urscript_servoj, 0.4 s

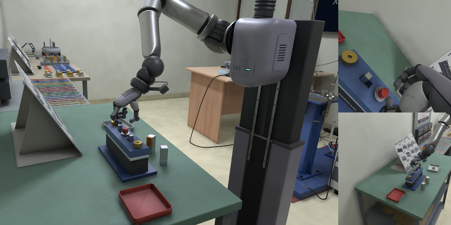R joints 129 35 22 123 43 43 -62, 477 -157 129, 0 0 -100, 99 -15 0, 15, tips 14 20 90, 14 57 91, 6 37 62, -8 34 55. Torso joints 827. Base. Camera 886 547 436, -61 -73 -31, -78 63 5
servoj([2.2589, 0.6065, 0.3758, 2.1512, 0.7444, 0.7450, -1.0877])
rq_move(209)
set_thumb([0.014, 0.020, 0.090])
set_index([0.014, 0.057, 0.091])
set_middle([0.006, 0.037, 0.062])
set_ring([-0.008, 0.034, 0.055])
set_torso([0.827])
set_base([0.000, 0.000, 0.0000])

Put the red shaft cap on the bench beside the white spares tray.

servoj([2.1890, 0.6044, 0.3888, 2.1228, 0.6867, 0.7570, -1.0490])
rq_move(211)
set_thumb([0.014, 0.022, 0.090])
set_index([0.014, 0.058, 0.091])
set_middle([0.005, 0.037, 0.063])
set_ring([-0.008, 0.034, 0.056])
